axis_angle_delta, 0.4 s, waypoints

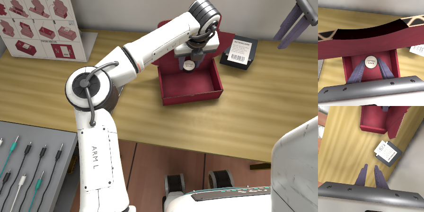R 553 -258 203, 1 0 -100, 100 3 1, 26. L 573 26 104, 21 1 -98, 3 -100 0, 50. Base. Camera 185 133 643, 39 4 -92, -8 -99 -8

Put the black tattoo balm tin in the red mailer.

right position: -0.1 0.0 0.0; rotation: -0.02 -0.54 -0.84 0.3
left position: 0.0 0.0 -2.5; rotation: -0.57 0.40 0.71 0.6; gripper: 4.8
base: 0.0 0.0 0.0
